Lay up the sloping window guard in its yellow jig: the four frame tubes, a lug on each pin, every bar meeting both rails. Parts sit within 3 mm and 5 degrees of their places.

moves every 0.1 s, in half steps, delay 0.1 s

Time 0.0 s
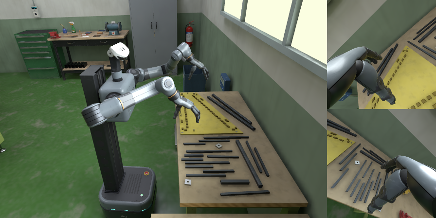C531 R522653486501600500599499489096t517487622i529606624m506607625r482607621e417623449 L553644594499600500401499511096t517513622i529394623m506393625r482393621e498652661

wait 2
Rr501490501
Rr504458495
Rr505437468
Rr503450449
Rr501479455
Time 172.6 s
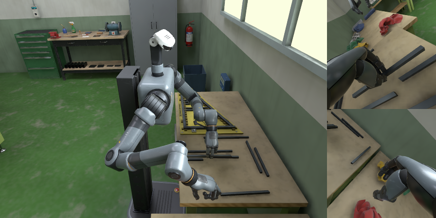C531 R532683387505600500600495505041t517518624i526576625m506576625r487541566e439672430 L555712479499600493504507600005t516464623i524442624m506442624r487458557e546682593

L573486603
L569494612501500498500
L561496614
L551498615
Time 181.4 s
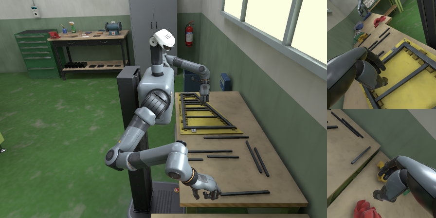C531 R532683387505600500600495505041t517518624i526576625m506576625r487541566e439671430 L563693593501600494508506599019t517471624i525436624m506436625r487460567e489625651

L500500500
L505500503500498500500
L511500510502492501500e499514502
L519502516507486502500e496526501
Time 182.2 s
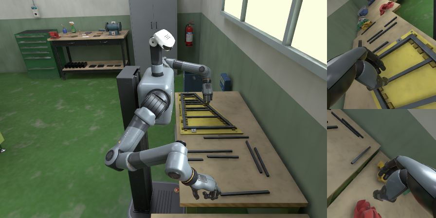C531 R532683387505600500600495505041t517518624i526576625m506576625r487541566e439672430 L572694600499600505484495599019t517471624i525436624m506436625r487460567e489636651

L567498519513448501500e521580486
L573494510510444499500e532586479
L580488497507442496500e543586474
L582482482503440495500e554578469
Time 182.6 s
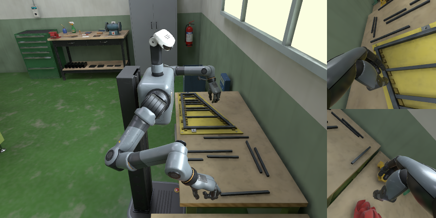C531 R532683387505600500600495505041t517518624i526576625m506576625r487541566e439672430 L587693602495599511446488584019t517471624i525436624m506436625r487460567e496654647

L583474470500440492500e564576460
L582466460495444489500e567568455
L577462453493448487500e569556455
L570458451491454488500e565544456
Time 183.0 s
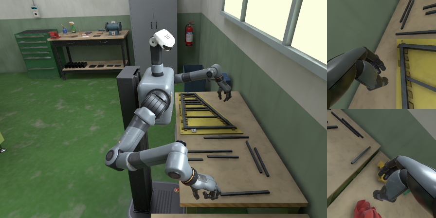C531 R532683387505600500600495505041t517518624i526576625m506576625r487541566e439672430 L605686594496600506416493554019t517471624i525436624m506436625r487460567e511668638

L560456451490460486500e559534458
L546460457491468488500e549524464
L532468465491476490500e536516472
L521478476494486493500e522510482
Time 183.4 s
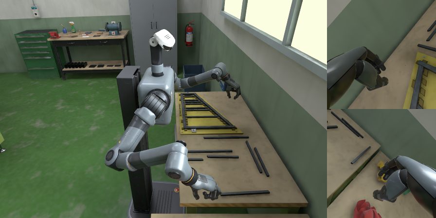C531 R532683387505600500600495505041t517518624i526576625m506576625r487541566e439672430 L616678584503600499405503532019t517471624i525436624m506436625r487460567e522673630

L508490490497494497500
hold
hold
hold
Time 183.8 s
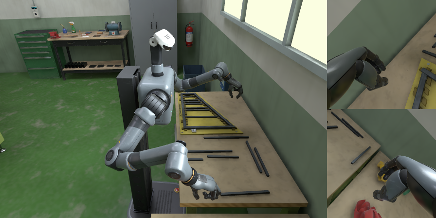C531 R532683387505600500600495505041t517518624i526576625m506576625r487541566e439671430 L617677583505600498404505529019t517471624i525436624m506436625r487460567e523674629

hold
L501504496
L502508485
L506514459500498500500
L509520431500494500500
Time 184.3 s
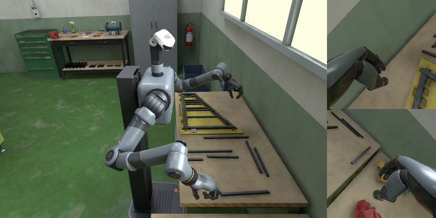C531 R532683387505600500600495505041t517518624i526576625m506576625r487541566e439671430 L617677582505600498404505529019t517471624i525436624m506436625r487460567e524674629

L512528404500494500500
L513534385500494500500
L515538376499492498500
L514540374499492498500
